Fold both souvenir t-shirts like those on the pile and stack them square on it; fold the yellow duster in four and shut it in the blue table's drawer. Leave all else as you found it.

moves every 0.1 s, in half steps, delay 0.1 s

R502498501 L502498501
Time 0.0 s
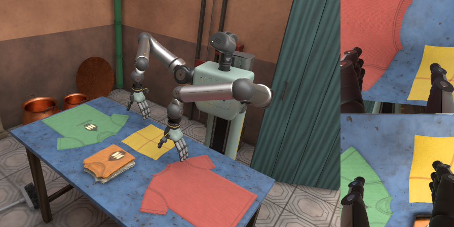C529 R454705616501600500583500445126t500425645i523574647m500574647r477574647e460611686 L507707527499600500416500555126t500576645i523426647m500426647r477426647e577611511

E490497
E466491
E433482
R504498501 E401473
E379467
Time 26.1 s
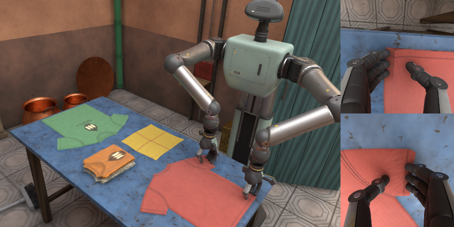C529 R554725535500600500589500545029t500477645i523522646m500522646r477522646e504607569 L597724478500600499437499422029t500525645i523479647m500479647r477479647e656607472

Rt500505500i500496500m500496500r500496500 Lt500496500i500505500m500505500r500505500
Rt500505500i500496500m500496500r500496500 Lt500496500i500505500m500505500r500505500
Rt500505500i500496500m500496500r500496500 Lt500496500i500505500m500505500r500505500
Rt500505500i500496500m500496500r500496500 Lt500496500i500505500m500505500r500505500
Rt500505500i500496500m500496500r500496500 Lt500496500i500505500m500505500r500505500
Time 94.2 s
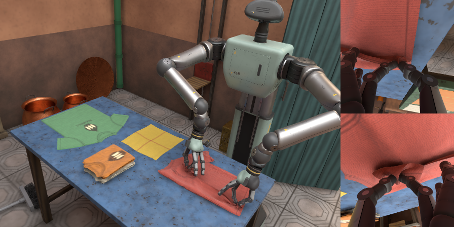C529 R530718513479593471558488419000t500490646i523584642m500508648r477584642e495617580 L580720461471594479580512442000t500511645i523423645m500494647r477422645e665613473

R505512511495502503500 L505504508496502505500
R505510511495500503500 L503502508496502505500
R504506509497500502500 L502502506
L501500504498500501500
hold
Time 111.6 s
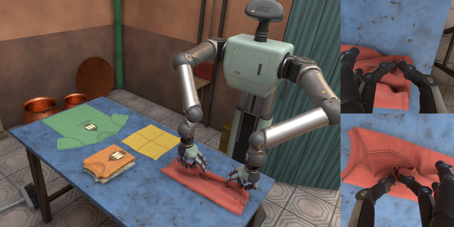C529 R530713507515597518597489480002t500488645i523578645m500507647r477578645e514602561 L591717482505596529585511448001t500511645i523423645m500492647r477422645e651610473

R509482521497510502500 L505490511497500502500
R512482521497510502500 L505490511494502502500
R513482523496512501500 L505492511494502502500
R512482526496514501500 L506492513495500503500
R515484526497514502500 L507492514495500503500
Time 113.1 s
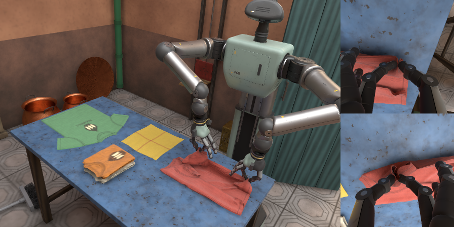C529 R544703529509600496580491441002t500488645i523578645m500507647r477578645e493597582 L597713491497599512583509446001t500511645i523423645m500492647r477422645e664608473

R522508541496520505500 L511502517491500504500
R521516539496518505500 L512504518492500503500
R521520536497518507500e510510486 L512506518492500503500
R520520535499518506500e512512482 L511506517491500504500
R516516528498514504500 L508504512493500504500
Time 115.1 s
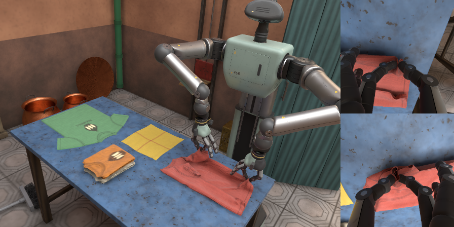C529 R545707533509600497581491442001t500488645i523578645m500507647r477578645e492599583 L599715493497599512583509445001t500511645i523423645m500492647r477422645e665610473

R475500469507476496500 L490498488509500496500
R479506471508476495500 L493502490508500495500
R480506473507478496500 L493502490508500495500
R482504476507480496500 L492500491509500496500
R483504478505484497500 L495500492508498497500
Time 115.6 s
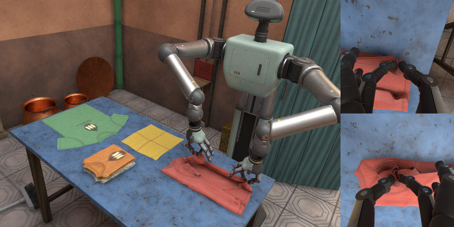C529 R538708525513599507591490461001t500488645i523578645m500507647r477578645e497597577 L596715489502598521584510446001t500511645i523423645m500492647r477422645e659609472

R484508479503486498500 L496502493505498497500
R486510483503488498500 L495502496505500497500
R487510484505490497500 L495502496
R488512486504492499500 L495504496503500498500
R491514487504492499500 L497504495504500499500
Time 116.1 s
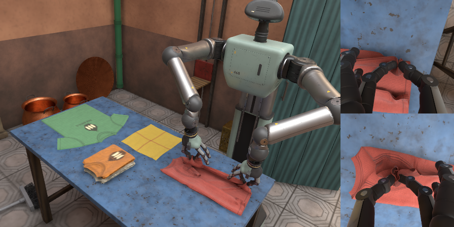C529 R534710519516598514595489472001t500488645i523578645m500507647r477578645e502599570 L595716487504596526584511447001t500511645i523423645m500492647r477422645e655609472

R492512488503492498500 L497502495504500499500
R492512491502492499500 L498502497503500498500
R493512493502492499500 L497504499503500498500
R494508494502494499500 L497502499
R496504498 L498500501
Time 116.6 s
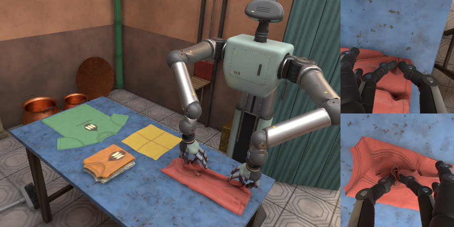C529 R532714515516597518597488480001t500488645i523578645m500507647r477578645e508602565 L594717485506595530584512448001t500511645i523423645m500492647r477422645e653611472

hold
R499498503500500500500
hold
hold
R498502501502500499500 L500500500502500499500
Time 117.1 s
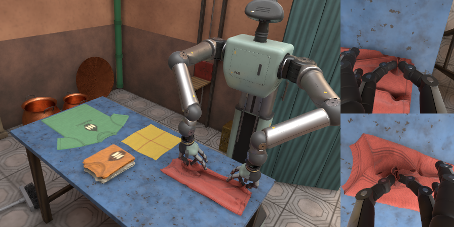C529 R532715514516597519597488481001t500488645i523578645m500507647r477578645e509602564 L593718485506595531584512448001t500511645i523423645m500492647r477422645e652611472

R496506498503498498500 L499502498503498498500
R495508496503498498500 L496504498506498498500
R494508494503498498500 L495506496508500497500
R493510493506496498500 L497506495508500497500
R493512493506496498500 L495506496508500497500
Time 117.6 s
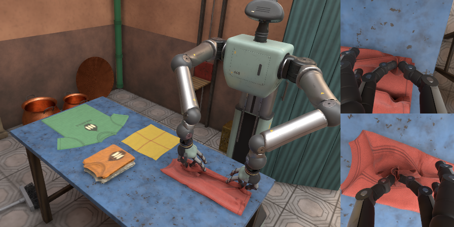C529 R530717513517596523597487482001t500488645i523578645m500507647r477578645e513605562 L593719484507593536585513449001t500511645i523423645m500492647r477422645e649612473

R493510493503498498500e530532480 L495506496508498497500
R494508494503498498500 L495506496506498498500
R493508497503498498500 L496504498503500498500
R496506498503498498500 L497502499503500498500
hold
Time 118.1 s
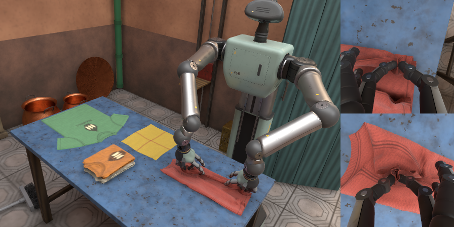C529 R529720510519594528598485483001t500488645i523578645m500507647r477578645e521611557 L591721482509591541586514450001t500511645i523423645m500492647r477422645e644614473

hold
hold
hold
R499498503
hold
Rt500509496i500502499m500485493r500502499 L501500502t500491496i500497499m500516492r500498499
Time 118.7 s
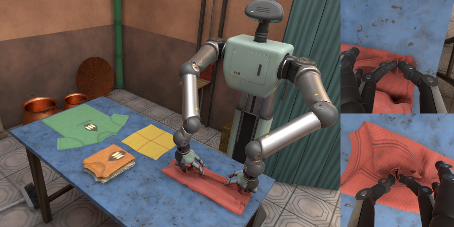C529 R529720510519594528598485484001t500488645i523578645m500507647r477578645e523612556 L591721482509590542586514451001t500511645i523423645m500492647r477422645e644615474

R499500506t500499498i500512494m500499497r500511495 Lt500501499i500490495m500502497r500488494
R498502504t500488500i500518489m500514500r500518490 L500500500t500512500i500482490m500487499r500482489
Rt500485500i500516490m500519500r500517489 Lt500516500i500483489m500482500r500484490
R499500503t500486500i500512491m500519500r500514489 L498498501t500517500i500487491m500482500r500488491
R498498501t500492500i500509493m500510500 L497498499t500511500i500491493m500490500r500491492
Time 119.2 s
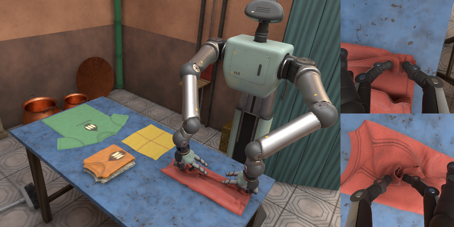C529 R528721509519594528598485484025t500478645i523596635m500520647r477595635e524612556 L591722482509590542586514451024t500521645i523405635m500480646r477405635e643615474

R497498499i500506495 L497498499t500504500i500494495m500496500r500494495
R497498499 L496498498
R496498498r500501499 L495498496
R495498496 L494496494
R495498496 L494496494
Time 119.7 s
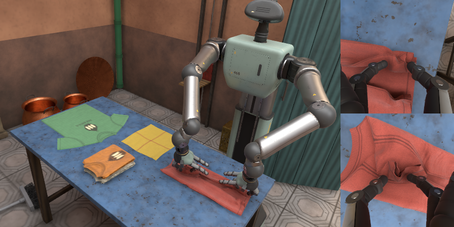C529 R527721508519594528598485484037t500472645i523603629m500526646r477602629e526614555 L590722480509590542586514451037t500528645i523398629m500474646r477397629e642615474

R492496496 L493496493
R491494494 L493496493
R492494496 L493496493
R494496499497502502500 L495494492497500499500
R496494501493502504500 L496490493492502503500
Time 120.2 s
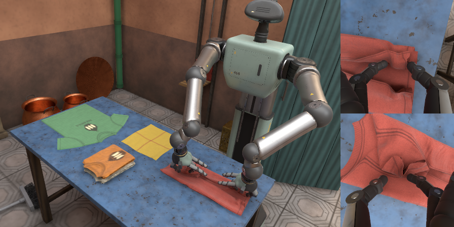C529 R525720505519594528598485484037t500472645i523603629m500526646r477602629e531616553 L588721477509590542586514451037t500528645i523398629m500474646r477397629e639615474

R491486504490504507500e463488513 L497486492486502504500
R489478505489504505500 L499480491483500504500
R486472507487502506500 L501474490484500505500
R484470508488502508500 L501472490486502504500
R481466508489504505500 L503468486486502504500
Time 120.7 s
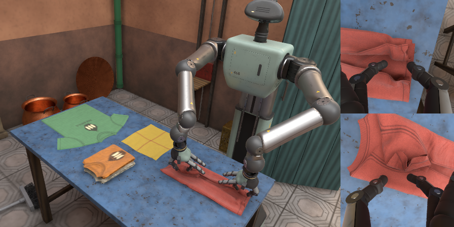C529 R522716505514597518598489482037t500472645i523603629m500526646r477602629e519610558 L588717474506595530585511448037t500528645i523398629m500474646r477397629e644611473

R481466510489504505500 L503466486486502504500e518472498
R477462513487504506500 L505464485484502505500
R478460514489504505500 L506462487483502504500
R483468511492502505500 L505468489489500502500
R492484505
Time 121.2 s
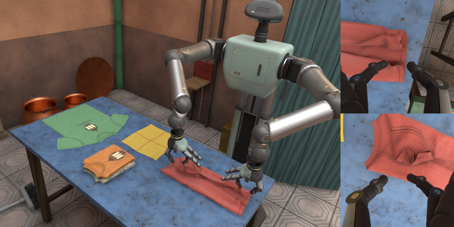C529 R516706507509599507598493479037t500472645i523603629m500526646r477602629e504601568 L589707469502599516583507445037t500528645i523398629m500474646r477397629e651604472

R499496503 L501496502498500501500
R499500503 L501500502
hold
Lt500502501i500501501m500498501r500501501
Lt500514504i500508506m500487503r500508506
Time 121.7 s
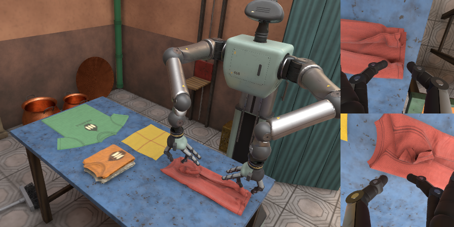C529 R515705507508599507598494480037t500472645i523603629m500526646r477602629e503600570 L589707468501599515584507446037t500528645i523398629m500474646r477397629e653602472

Lt500527504i500518512m500474503r500517512
Lt500538501i500524515m500461500r500523514
Lt500534497i500520511m500465497r500521511
Lt500523496
Lt500513497i500506503r500506503
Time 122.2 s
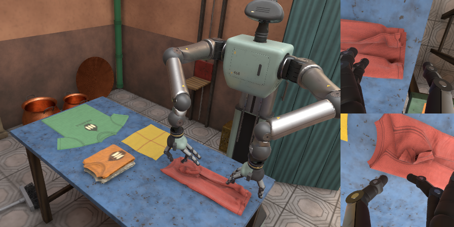C529 R515705507508599507598494480037t500472645i523603629m500526646r477602629e503600570 L589707468501599515584507446116t500566648i523422645m500432648r477422645e653602472

Lt500508497
Lt500505499
Rt500498501i500499501m500502501r500499501 Lt500502499
Rt500486504i500492506m500513503r500492506
Rt500469504i500483512m500525503r500482513
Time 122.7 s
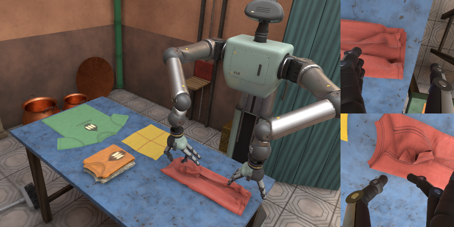C529 R515705507508599507598494480039t500471645i523602630m500528647r477602629e503600570 L589706468501599515584507446126t500576645i523426647m500427647r477426647e653602472

Rt500462501i500477514m500539500r500477515
Rt500466497i500479511m500535497r500479512
hold
Rt500487497i500494503
Rt500492498
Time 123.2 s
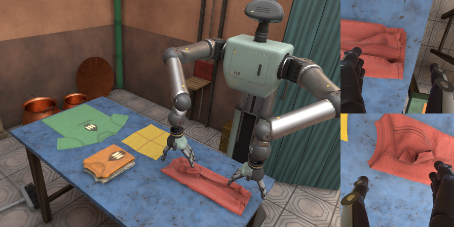C529 R515705507508599507598494480125t500429647i523575646m500572647r477575646e503600570 L589706468501599515584507446126t500575645i523426647m500427647r477426647e653602472

Rt500496498
Rt500499499m500501500 L499498503e488490500
Le484480501
Le479470502
Le476468504
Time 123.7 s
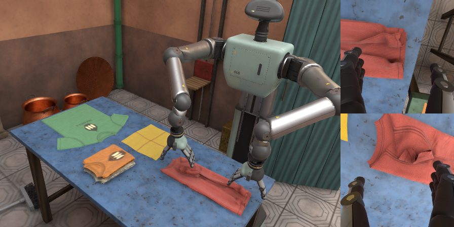C529 R515705507508599507598494480126t500425645i523574647m500574647r477574647e503599570 L589707468501599515584507446126t500575645i523426647m500427647r477426647e652600472

Lr500501500e479470504
R498498504499496498500t500504500i500496500m500496500r500496500 L499498506t500496500i500504500m500504500r500504500e479478504
R495496503499492498500t500507500i500492500m500493500r500492500 L497494509t500493500i500507500m500507500r500507500e485484503
R493498504498486501500t500510500i500490500m500490500r500490500 L495496515t500490500i500510500m500510500r500509500e487494502
R494500506498482501500t500510499i500490499m500490499r500490499 L494498516497500499500t500490500i500510500m500510500r500510500e487498502
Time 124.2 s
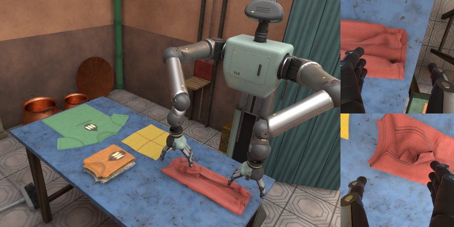C529 R514705507508599507598493484121t500430645i523568647m500568647r477568647e503599570 L588706469501599515584507446120t500570645i523432647m500432647r477432647e648592473

R492498505498482501500t500509499i500490499m500490499r500490499 L492498517t500491500i500510500m500510500r500510500
R490498507498480501500t500507500i500490500m500490500r500490500 L490496518497500499500t500493500i500510500m500510500r500510500
R490498507497478499500t500506500i500490500m500490500r500490500 L490496518t500494500i500511500m500511500r500510500
R490498507497478499500t500506500i500489500m500489500r500489500 L489496519498500501500t500494500i500511500m500511500r500510500
R490498507498478501500t500507500i500489500m500488500r500489500 L487496520496500501500t500493500i500511500m500511500r500510500
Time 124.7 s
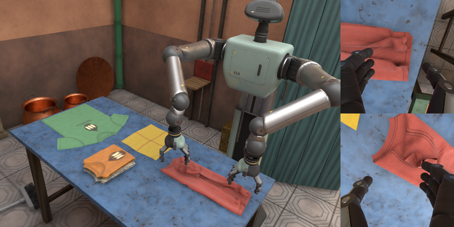C529 R512705508507600506600493503093t500442645i523552647m500552647r477552647e502598571 L586706474502599513584506446092t500558646i523448647m500449647r477448647e646592473

R492498505498474501500t500508500i500489500m500488500r500489500 L488496522t500492500i500511500m500511500r500510500
R490498507498472501500t500509500i500488500m500488500r500489500 L488496525t500491500i500511500m500511500r500511500
R490498507498474501500t500510500i500488500m500489500r500488500 L487498523496500501500t500491500i500511500m500512500r500511500
R490498507497472499500t500510500i500488500m500489500r500488500 L485498524t500490499i500512499m500512499r500511499
R488500508496470501500t500510500i500488500m500489500r500488500 L483496525t500490499i500512499m500512499r500511499
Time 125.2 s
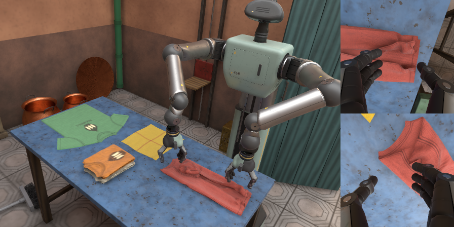C529 R509705508504600506596494528064t500453645i523535647m500535647r477535647e502596571 L582706479501599510584504445064t500548646i523465647m500466647r477463647e643592473

R488500508496470501500t500509500i500495500m500495500r500495500 L482496527496500501500t500491499i500505500m500505500r500511500
R490498507497470499500t500510500i500495500m500495500r500495500 L480498528t500490500i500504500m500504500r500505500
R490498507498468501500t500511500i500497500m500496500r500497500e497502502 L481498529497500502500t500490500i500504500m500503500r500505500
R492498505497466502500t500512500e497506502 L478498529497502502500t500488500m500503500
R492498505497468502500t500503499i500498500r500498500 L478498529496502501500t500498500i500501500m500501500r500502500
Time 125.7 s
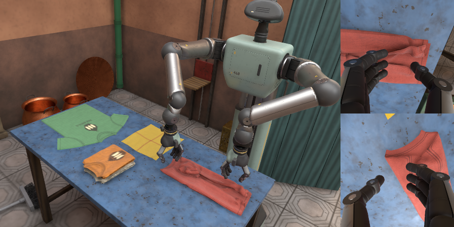C529 R506705510503600504583495556041t500467645i523525647m500525647r477525647e501594572 L577705486500600507584503445041t500534645i523474646m500475646r477475647e639592474

R492498505496468501500t500505498i500496499m500496499r500496499 L477498530t500496499i500504500m500504500r500504500
R493498507497466499500t500503500i500499500m500499500r500499500e494506506 L477498530497500499500t500498500i500501500m500501500r500501500e465498509
R494498506498464501500t500503500e497510502 L475496531496500501500t500499500i500499500m500499500
R494500506497464502500t500506499i500498500m500498500r500498500 L475496531496500501500t500495500i500501500m500501500r500501500
R496498505496464501500t500502500i500501500m500501500r500501500 L475498531496500501500t500499500i500499500m500499500r500499500
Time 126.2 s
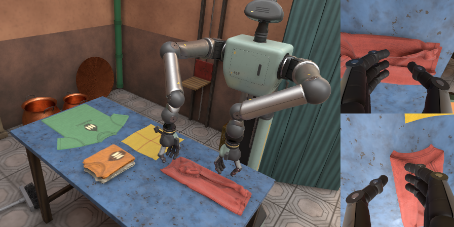C529 R503705510501600502561498580033t500473645i523523647m500523646r477523646e499594574 L570705494501600503583501444035t500529645i523476646m500476646r477477647e630592476

R497498502496464501500e493504507 L472500530496500501500t500499500i500501500m500501500
R499498503496464501500 L472498530496500501500t500498500i500499500m500499500
R499500503498464501500 L470498531
R499498503498462501500 L469500533498500501500
R502500503500462500500e502508496 L467500534
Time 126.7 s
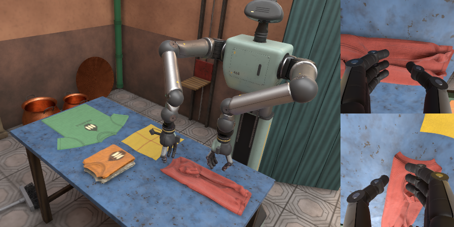C529 R502705511500600500530500595032t500474645i523524647m500523646r477524646e498593576 L562705502500600500583500444032t500526645i523476646m500476646r477476647e621593480

R502500503500464500500 L462500537
R502502503500464500500e502508496 L458500537
R502502503498464501500 L458502537
R504504502498464501500e502508496 L459504539501500502500e455508527
R502504503500464500500e501514497 L457504540
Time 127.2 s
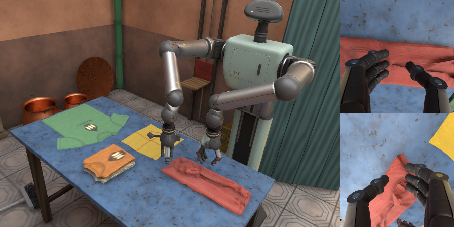C529 R502706511500600499494501600032t500474645i523524647m500524646r477524646e497593576 L551706512500600500583500444032t500526645i523476646m500476646r477476647e609595485

R502506503500464500500 L456504539
R502508503500464500500 L456506539
R504506502498464501500e502512496 L458504537
R504506502498464501500 L461506535
R502508503500466500500 L463506534
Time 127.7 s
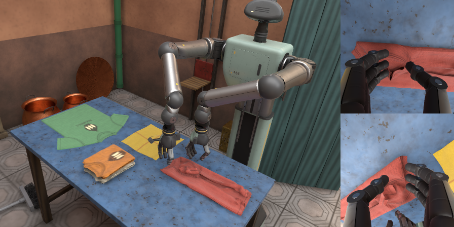C529 R503708511500600499461501592032t500474645i523524647m500524646r477524646e497595576 L538708522500600500583500444032t500526645i523476646m500476646r477476647e597598494

R502508503500466500500 L464506533
R503506501500466500500e502514496 L468506528
R504506502501468502500 L472508523499500503500
R502508503499470503500e504514495 L475506521
R503508501498470501500e501512497 L479506519
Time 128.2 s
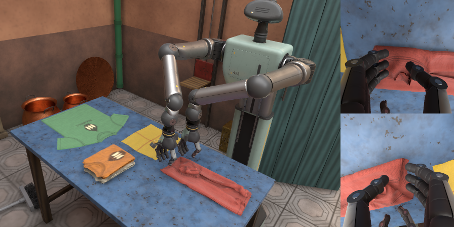C529 R503711512500600500434500575032t500474645i523524647m500524646r477524646e498596576 L528710530499600500583501444032t500526645i523476646m500476646r477476647e589602502

R504508502500474500500e502512496 L484508515
R501506502500478500500e506510494 L486508512e489510519
R502506499500484500500 L489506509e488504518
R502506499e504514495 L491506508
R506510501501496502500e504524495 L493510507
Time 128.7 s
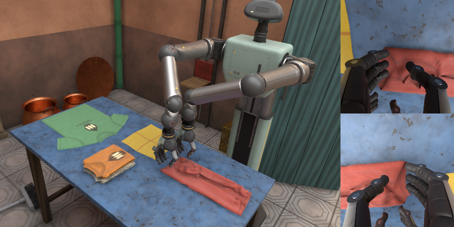C529 R503714512500600500420500560032t500474645i523524647m500524646r477524646e498598576 L524712533499600500583501444032t500526645i523476646m500476646r477476647e585604508

R504508502501496502500e504516495 L494510506e491504515
R503508501 L494510506e489500517
R503508501500498500500 L496510505e488502515
R503508501501496502500 L496508505e490502514
R501508502501496502500 L498508504e494500513
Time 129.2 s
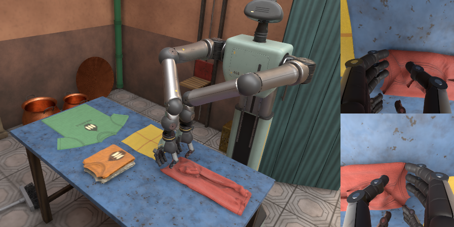C529 R503716512499600500418499557032t500474645i523524647m500524646r477524646e498601575 L521716535499600500583501444032t500526645i523476646m500476646r477476647e582605512

R503506501 L499508503e495502511
R501506502498498501500 L503508501e494506506
L501504502e496506505
Le499504503
R503498501
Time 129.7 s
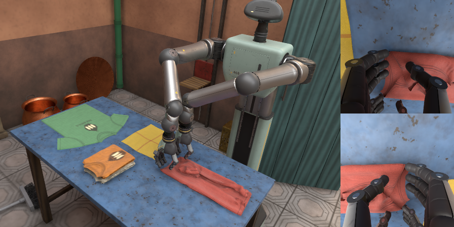C529 R503718512499600500417499555032t500474645i523524647m500524646r477524646e498602574 L521718535499600500583501444032t500526645i523476646m500476646r477476647e581605514

hold
hold
R503496501
hold
R504496499 L504498499
R504496499 L506498498
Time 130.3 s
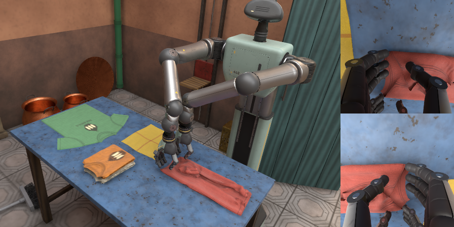C529 R503718512499600500417499555032t500474645i523524647m500524646r477524646e498602574 L521718535499600500583501444032t500526645i523476646m500476646r477476647e581605514

R504496499
hold
hold
R503500501 L502500499e496498505
R504504499 L502504499e496498508
R506508498 L501506497e492498510
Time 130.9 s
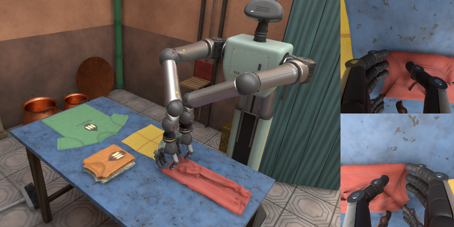C529 R503718512499600500417499555032t500474645i523524647m500524646r477524646e499602574 L521718535499600501583501444032t500526645i523476646m500476646r477476647e581604514

R506508498 L499508498e493500512
R507512500 L501510497e492504510
R504512499 L499508498e497504509
R504512499 L502510499e497504509
R504510499 L503510501e494504509
